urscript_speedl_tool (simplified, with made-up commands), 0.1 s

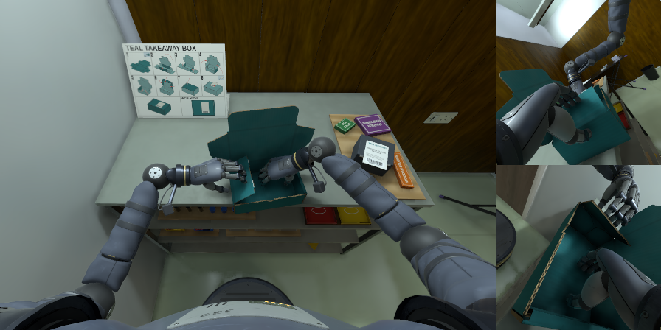R 99 621 370, -1 99 13, -100 -1 -4, 61, tips 14 9 124, 19 87 125, 4 84 125, -13 85 122, -27 87 109. L -41 543 320, 65 75 11, -74 66 -13, 60, tips 15 -9 124, 21 -84 125, 4 -84 124, -12 -86 122, -28 -89 109. Base. Head 0 54. Camera 1438, 0 81 59, 100 0 0

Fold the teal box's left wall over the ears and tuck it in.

right: speedl(in_tool([0.000, 0.000, 0.000, 0.00, 0.00, 0.00]), a=5)
right: rq_move(100)
right: set_thumb([0.000, 0.000, 0.000])
right: set_index([0.000, 0.000, 0.000])
right: set_middle([0.000, 0.000, 0.000])
right: set_ring([0.000, 0.000, 0.000])
right: set_little([0.000, 0.000, 0.000])
left: speedl(in_tool([0.000, 0.014, 0.045, -0.59, 0.01, -0.01]), a=5)
left: rq_move(94)
left: set_thumb([0.000, 0.000, 0.000])
left: set_index([0.000, 0.000, 0.000])
left: set_middle([0.000, 0.000, 0.000])
left: set_ring([0.000, 0.000, 0.000])
left: set_little([0.000, 0.000, 0.000])
set_base([0.000, 0.000, 0.00])
set_head([0.00, 0.00])
